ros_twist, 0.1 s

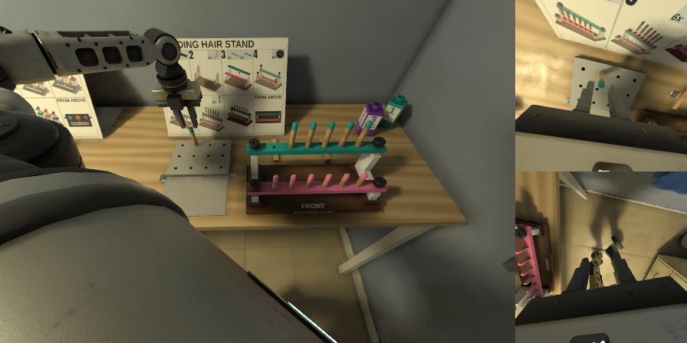R 326 -203 232, 0 0 -100, -47 -88 0, 42. L 355 499 108, 0 0 -100, 62 -79 0, 27. Base. Head 37 53. Camera 99 45 491, 49 37 -79, 60 -80 0

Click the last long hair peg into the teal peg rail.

right_twist: {linear: {x: 0.000, y: 0.000, z: 0.000}, angular: {x: 0.00, y: 0.00, z: 0.00}}
right_gripper: {position: 0.042}
left_twist: {linear: {x: 0.003, y: -0.004, z: -0.114}, angular: {x: 0.00, y: 0.00, z: 0.00}}
left_gripper: {position: 0.027}
cmd_vel: {linear: {x: 0.000, y: 0.000}, angular: {z: 0.00}}
head: {pan: 0.00, tilt: 0.00}
